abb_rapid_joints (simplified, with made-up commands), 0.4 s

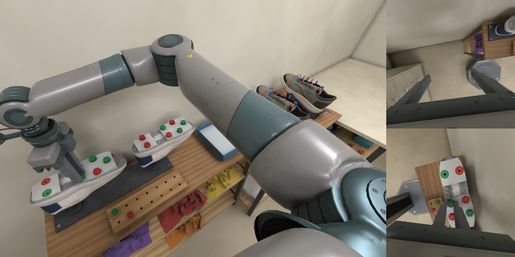R joints 96 4 -98 91 97 -82 16, 556 96 180, -1 0 -100, 94 -35 -1, 20. L joints 137 86 -120 115 100 -103 30, 427 534 295, 0 0 -100, 0 -100 0, 128. Torso joints 732. Base. Head -33 44. Camera 124 -42 654, 60 -40 -69, -55 -83 0
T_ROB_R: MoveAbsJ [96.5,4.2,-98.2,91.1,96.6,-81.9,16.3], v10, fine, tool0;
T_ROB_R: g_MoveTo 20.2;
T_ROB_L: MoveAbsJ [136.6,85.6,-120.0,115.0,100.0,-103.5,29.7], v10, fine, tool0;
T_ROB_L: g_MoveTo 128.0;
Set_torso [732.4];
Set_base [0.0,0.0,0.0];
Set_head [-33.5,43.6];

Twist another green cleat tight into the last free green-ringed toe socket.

T_ROB_R: MoveAbsJ [97.3,3.7,-99.8,90.9,97.0,-80.8,49.8], v20, fine, tool0;
T_ROB_R: g_MoveTo 0.0;
T_ROB_L: MoveAbsJ [136.6,85.5,-120.0,114.9,100.0,-103.4,29.7], v10, fine, tool0;
Set_base [0.0,-0.2,0.0];
